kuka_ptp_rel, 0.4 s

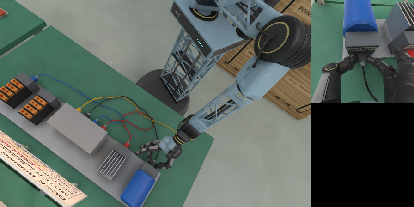R joints -65 65 -13 107 42 -30 90, 586 523 908, 68 18 -71, 32 -95 6, 19, tips 0 -22 174, 30 94 177, 0 21 177, -30 94 177. Torso joints 730. Base. Camera 787 493 1825, -37 -25 -90, -84 50 21

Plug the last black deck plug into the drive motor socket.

PTP_REL {A1 -0.84, A2 -0.48, A3 -0.20, A4 1.66, A5 -0.56, A6 -0.81, A7 1.42}
GRIP(4.6)
